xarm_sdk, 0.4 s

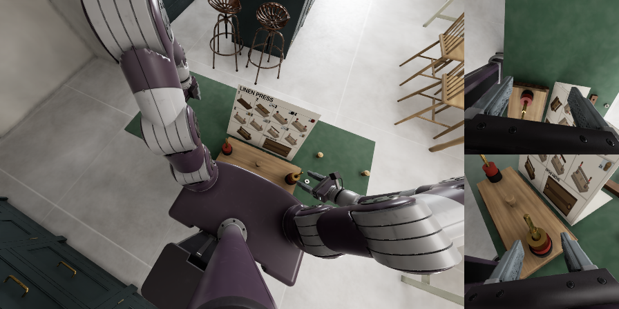R 275 -202 162, 31 67 -67, 91 -42 0, 62. L 305 384 309, 0 0 -100, 100 1 0, 92. Base. Camera -9 25 858, 32 16 -93, 45 -89 0
right.set_servo_cartesian([275.3, -202.0, 162.4, -179.7, -47.8, 64.8])
right.set_gripper_position(565)
left.set_servo_cartesian([305.2, 383.5, 309.5, 179.8, -0.1, 90.8])
left.set_gripper_position(831)
base.move(0.0, 0.0, 0.0)

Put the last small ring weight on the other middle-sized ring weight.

right.set_servo_cartesian([336.0, -250.3, 171.3, -179.5, -47.7, 58.9])
left.set_servo_cartesian([305.7, 383.4, 309.4, 179.8, -0.2, 90.8])
base.move(-0.1, 0.0, 0.0)
